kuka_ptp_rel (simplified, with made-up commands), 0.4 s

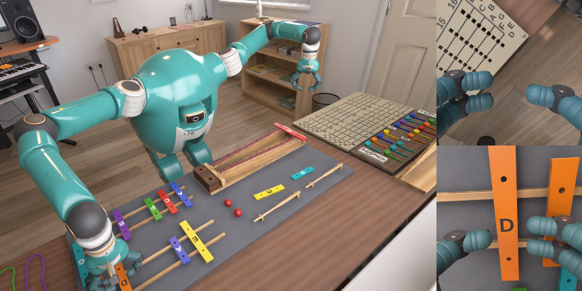R joints 99 95 -86 82 -76 73 -77, 512 -515 36, 0 1 -100, -9 -100 -1, 31, tips 0 -24 130, 12 23 131, -12 23 130. L joints 125 128 -89 122 -74 93 -127, 339 469 173, 0 0 -100, -84 -53 0, 28, tips 0 23 129, 12 -22 130, -12 -22 130. Torso joints 355. Base. Camera 956 -511 662, -66 49 -57, 64 77 -7

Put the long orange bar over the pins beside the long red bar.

R: PTP_REL {A1 -1.54, A2 -1.22, A3 -0.37, A4 -0.30, A5 -0.74, A6 -2.17, A7 0.57}
R: GRIP(18.1)
R: SET_thumb({thumb_x 0.0, thumb_y 6.5, thumb_z 0.0})
R: SET_index({index_x 0.0, index_y -8.2, index_z -0.4})
R: SET_middle({middle_x 0.0, middle_y -8.2, middle_z -0.4})
